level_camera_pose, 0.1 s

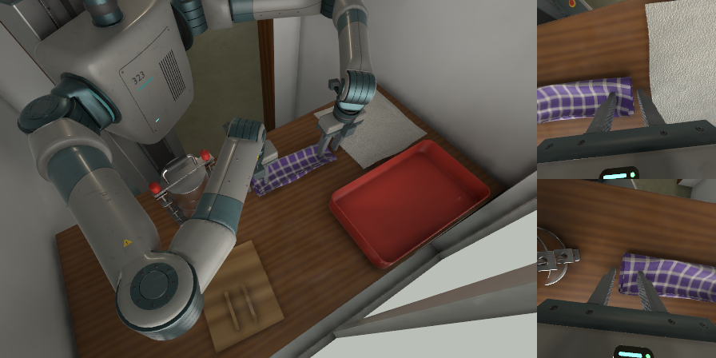R -60 709 415, 1 99 13, 88 -7 48, 45. L 164 710 537, -12 99 6, 88 7 48, 45. Base. Camera 1527, -3 86 52, 100 3 0
R485677354501599513588493548045 L541677384488599506588507548045 B500500500

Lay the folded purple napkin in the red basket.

R485679354501599513588493547036 L541679384488599507588507547036
